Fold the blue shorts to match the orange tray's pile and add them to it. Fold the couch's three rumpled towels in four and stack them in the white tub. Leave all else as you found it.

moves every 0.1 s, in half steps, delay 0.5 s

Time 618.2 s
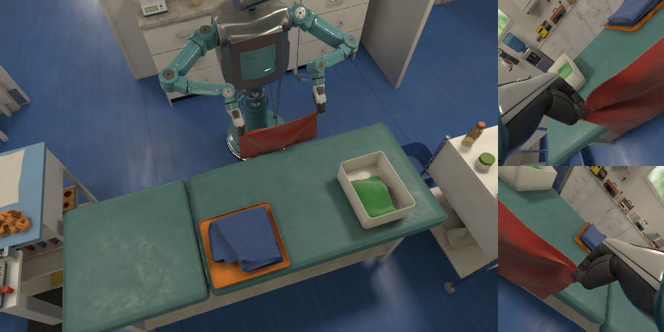C557 R471839521500600500528500404000t521545621i516559625m504554624e393775554 L571837550500600500472501596000t510458622i517443625m504443625e614799628

R512514462496500498500 L511516459496500498500
R511516463 L509516463
R508514464496500498500 L508516464496500500500e492500484
R510512465 L511514463
R510512465494500498500 L513512464494500498500
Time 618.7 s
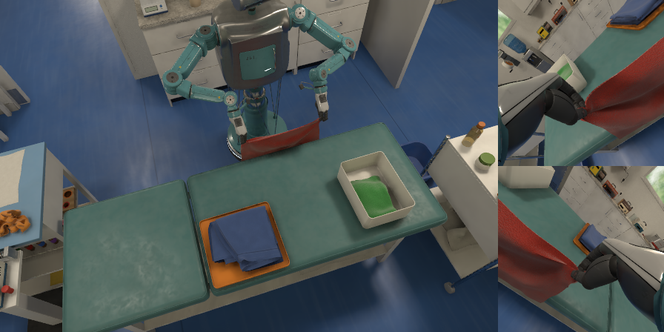C557 R474843511500600497528497404000t521545621i516559625m504554624e398776552 L574842539501600497472503596000t510458622i517443625m504443625e611802623

R510512465 L511514463
R508512464496500498500 L509514463496500498500
R510512465496500500500 L511514463496500500500
R510512465494500500500 L510514465494500500500
R509514467 L512514466
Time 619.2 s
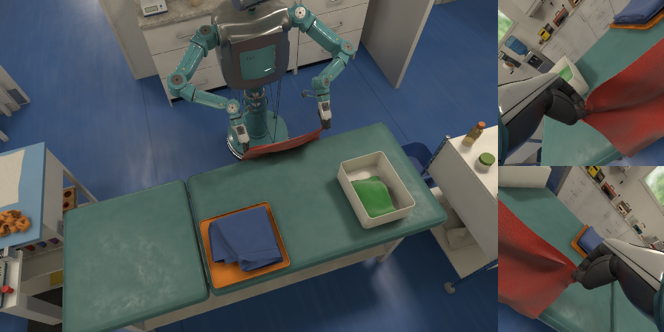C557 R477847502502600495528494404000t521545621i516559625m504554624e402779550 L577846530502600494472506596000t510457622i517443625m504443625e608803619

R509516467496500498500 L510516465496500498500
R509516467496500498500e523506492 L510518465496500498500
R509516467496500498500e522504494 L510520465496500498500
R509516469496500498500 L509520467496500498500
R506516474496500498500t498522489 L508518471496500498500
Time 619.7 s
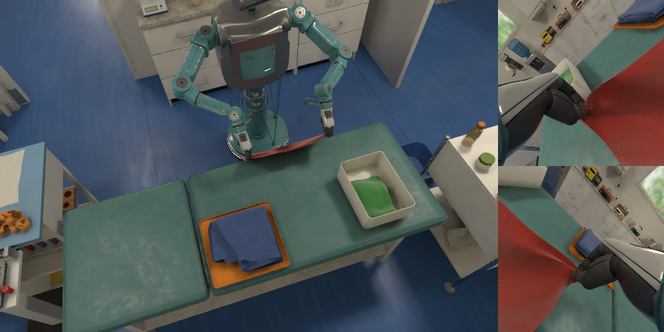C557 R479850493502600491528491404000t521545621i516559625m504554624e406781548 L579849521502600491473509596000t510457622i517443625m504443625e605804615

R507514479496500498500 L507516477496500498500
R505512483 L508512482
R505508489498500499500 L504508486
R500504494m500492496 L501504492498500499500
hold
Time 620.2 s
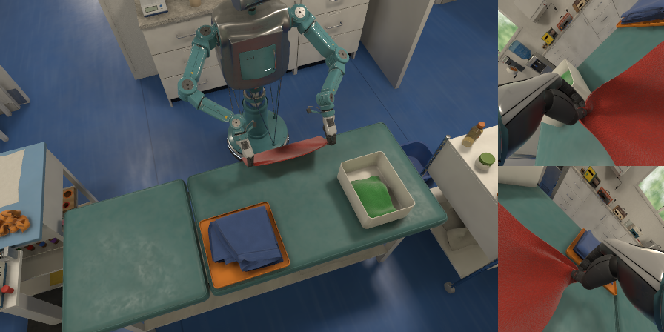C557 R482855484503599489528488405000t521545621i516559625m504554624e413784547 L582855511503599488473512596000t510457622i517443625m504443625e599806609

hold
hold
hold
hold
hold
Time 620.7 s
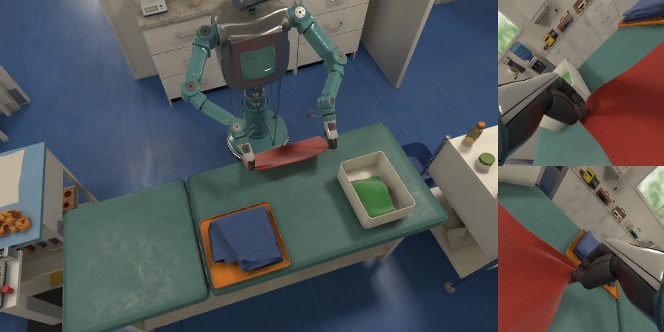C557 R483857481504599487528487405000t521545621i516560626m503554624e416786546 L583857508504599487473514595000t510457622i517443625m504443625e597806607

hold
R505500489497500501500 L504502491498498499500
R507504479496500500500 L505504483
R507510477496502498500 L507510479496500500500
R505514483494502498500t498522489 L505516483494500498500
R503522499492500499500 L501524498493500497500
R496530514490500498500 L495530513490500498500
R493528523488500497500 L494528526488500497500
R491522527489500495500i504476490 L491520531488500497500
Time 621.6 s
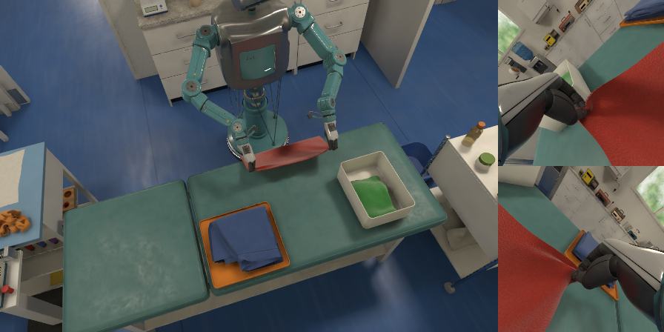C557 R484857479504599486528485405000t521545621i516560626m503554624e417786546 L583857506504599486472514595000t510457622i517443625m504443625e596806606

R491514531489500495500e475516513 L491512533489498495500e515518537
R490508535488500497500 L490506535489500495500
R489506537488500497500t497522489 L489504537488500497500
R489504537488500497500i501475489 L488504538488500497500
R489506537488500497500 L487504540488500497500
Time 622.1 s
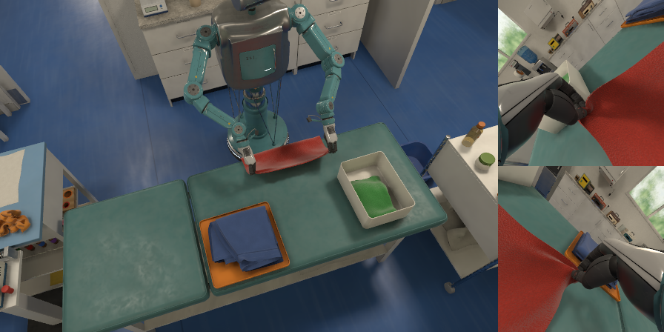C557 R483863480506597478527477406000t521545621i516560626m503554624e416793549 L583864507506597478473523594000t510457622i517443625m504443625e596812611

R489506537488500497500 L490504539488500497500
R489508537487500495500t496522488m501493496 L491506537486500496500
R489508537485500494500 L489508537485500494500
R489510537484500496500e483518519 L488510538485500494500
R490510535484500496500 L488510538484500496500
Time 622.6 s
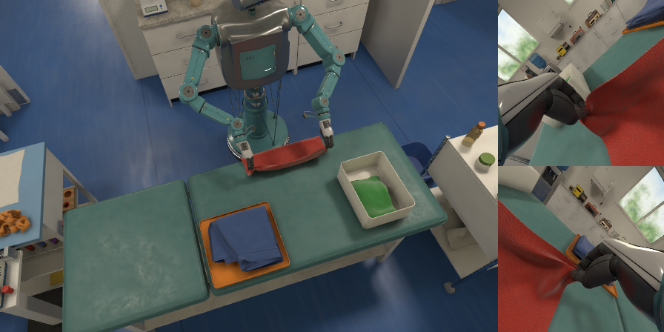C557 R481865489509594468526466410000t524546621i520560626m503553624e408797553 L580865516509594468474534590000t510457622i517442625m504442625e599816622

R492510536484500496500 L489512537484500496500
R492512536484500496500 L490512535484500496500
R491512533484500496500 L488514534484500496500e491514537
R491514533484500496500 L490514535484500496500
R491514533484500496500 L490516535484500496500
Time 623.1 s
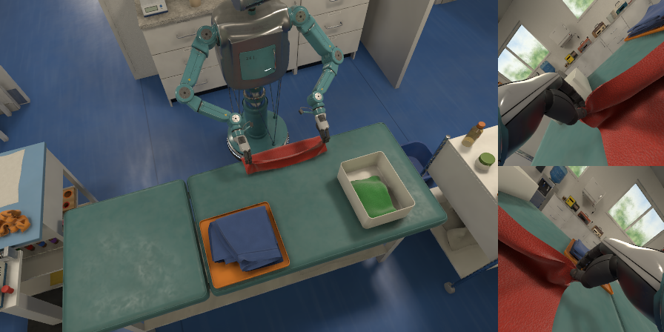C557 R478867498512589456524454415000t524546621i521560626m504552623e403803559 L577866526513589456475546585000t510457622i517442625m503442625e598822634

R491518531486500496500t495522489 L491518533486500496500
R490520528486500496500 L491520533486498496500
R490520528486500496500e503520514 L491522531486498496500
R494518526486500496500e504518510 L491522527487500495500
R496516520488500497500 L493518521489500495500
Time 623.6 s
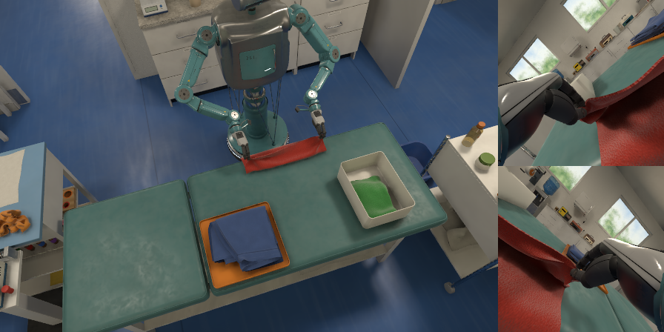C557 R476869506515582445523443421000t524546621i521560626m504552623e401807563 L575869534516582445477557579000t510457622i517442625m503442625e596825642

R496514516492500499500 L495514517493500497500
R495510511494500498500 L496510514494500500500
L497506507
hold
hold
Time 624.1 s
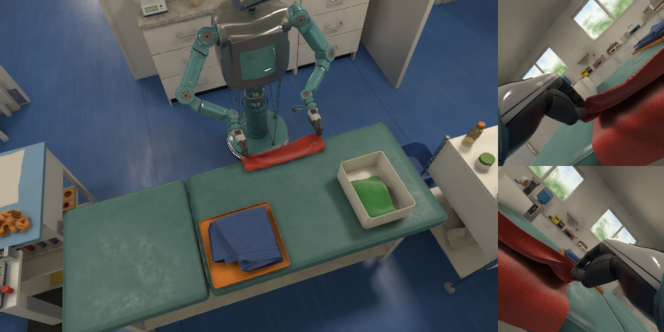C557 R474874514518573434520432430000t525547621i521561626m504552623e401814568 L573874543519573435480568570000t510457622i517442625m503442625e591830651

hold
hold
hold
hold
hold
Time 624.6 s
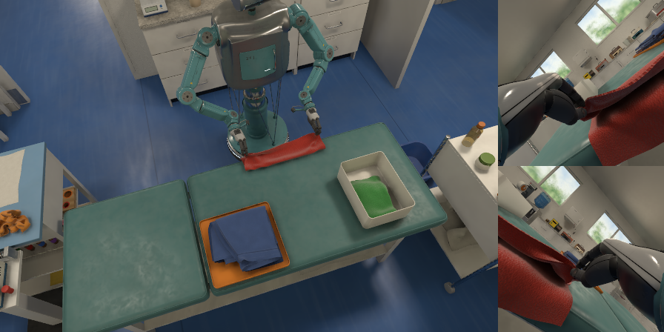C557 R473876516519571432520429432000t525547621i521561626m504552623e401815569 L572876545519571432480571568000t509457621i517442625m503442625e591830653

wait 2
R500494494504500502500 L503494493504500500500
R504486486507500503500 L507486483508500501500
R505478478512500503500 L509476473512500503500
R505472472516500504500 L509470467516500504500
R509470467517500505500 L511466463517500505500
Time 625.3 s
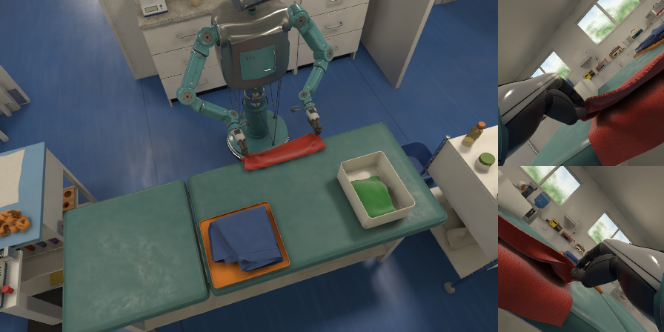C557 R473876516519571432520430432000t525547621i521561626m504552623e401815569 L572876545519571432480571568000t510457621i517442625m503442625e591830652

R510472465517500505500 L512470462519500506500
R510476465517500505500 L513474460517500505500
R510476465517500505500e506468474 L511476459517502505500
R511478463516500504500e509468473 L513478460517500505500
R512478462516500504500 L513478458516500504500
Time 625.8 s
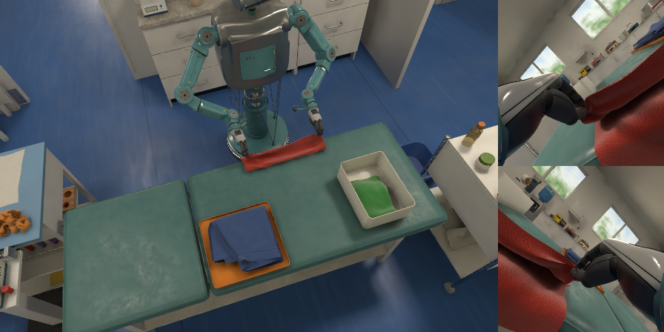C557 R474871511517578440522437425000t525546621i521561626m504551623e400811567 L574871539518578439478563574000t510457622i517442625m503442625e593829649

R513480460516500504500 L511482457516500504500
R511480457516500504500 L512482455516500504500e510472446
R511484457516500504500 L512482455516500504500t509475488
R513484458516500504500 L515482454516500504500
R513484460514500504500 L514484456514500504500
